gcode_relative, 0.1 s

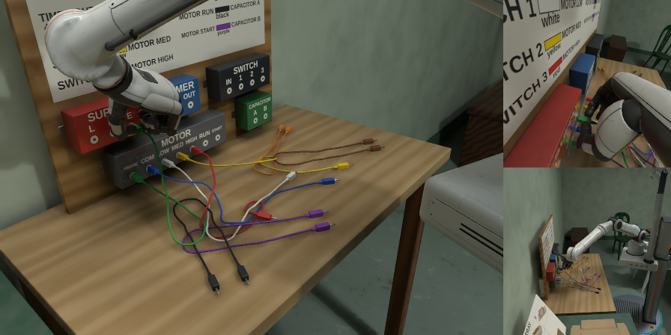R 629 503 156, 43 13 -89, 31 -95 1, 0, tips 24 50 155, 26 81 157, 9 62 105, -14 57 94, -30 56 84. Base. Camera -189 637 497, 79 -37 -48, -44 -90 -4

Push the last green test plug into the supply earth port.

M100 (thumb) 0.9 7.3 -3.8
M100 (index) 1.1 -6.8 -3.7
M100 (middle) 0.8 0.4 -1.5
M100 (ring) 0.0 -0.1 -2.0
M100 (little) 0.5 0.2 -1.2
